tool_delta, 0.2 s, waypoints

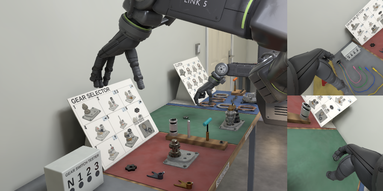R 295 416 1413, 1 100 0, -99 1 14, 44, tips 13 11 104, 20 67 105, 5 67 105, -8 33 55, -18 33 50. L -55 118 589, 0 100 0, 85 0 -53, 81, tips 13 10 103, 18 -89 104, 3 -90 105, -11 -90 102, -24 -88 86. Base. Camera 514, -1 24 97, 100 6 0

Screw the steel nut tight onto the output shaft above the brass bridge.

R473562535499500482501t500500500i500500500m500501500r500500500l501500499 L500500500500500500500 B500500500
